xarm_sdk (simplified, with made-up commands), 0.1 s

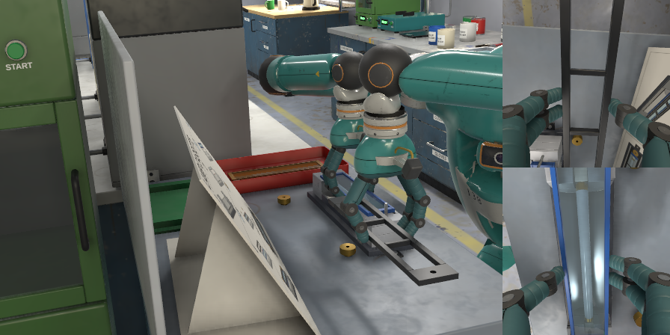R 382 -149 886, 2 4 -100, 94 -33 0, 49, tips 0 -33 145, 12 33 146, -12 33 146. L 568 115 945, 0 0 -100, 94 -33 0, 50, tips 0 33 145, 12 -33 146, -12 -33 146. Base. Camera 1183 711 1334, -52 -79 -32, -83 56 -6
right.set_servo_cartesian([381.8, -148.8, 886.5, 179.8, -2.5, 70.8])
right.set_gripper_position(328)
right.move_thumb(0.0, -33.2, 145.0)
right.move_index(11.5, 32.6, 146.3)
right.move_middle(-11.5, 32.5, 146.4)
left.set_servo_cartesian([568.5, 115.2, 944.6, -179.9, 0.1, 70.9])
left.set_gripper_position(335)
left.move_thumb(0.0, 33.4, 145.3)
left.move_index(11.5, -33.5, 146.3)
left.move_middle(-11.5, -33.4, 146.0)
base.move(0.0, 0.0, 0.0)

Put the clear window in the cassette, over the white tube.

right.set_servo_cartesian([381.2, -148.2, 883.4, 180.1, -1.4, 70.8])
right.set_gripper_position(227)
right.move_thumb(0.0, -16.5, 140.9)
right.move_index(11.5, 20.0, 144.1)
right.move_middle(-11.5, 18.9, 143.5)
left.set_servo_cartesian([568.5, 115.4, 945.1, -179.9, 0.1, 70.9])
left.set_gripper_position(237)
left.move_thumb(0.0, 6.1, 137.2)
left.move_index(11.5, -10.8, 140.4)
left.move_middle(-11.5, -9.8, 139.2)
base.move(-0.2, -0.1, 0.0)
